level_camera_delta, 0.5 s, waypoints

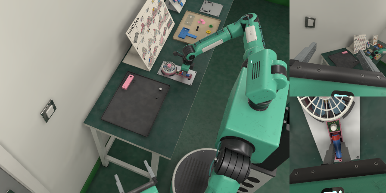R 284 1494 1147, 0 100 1, 39 -1 92, 17. L -37 1051 342, -41 7 91, 90 -13 41, 110. Base. Camera 1526, 1 84 54, 100 -1 0

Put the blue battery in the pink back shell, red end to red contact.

R500494500499501499515 L500500500500500500500 B500500500
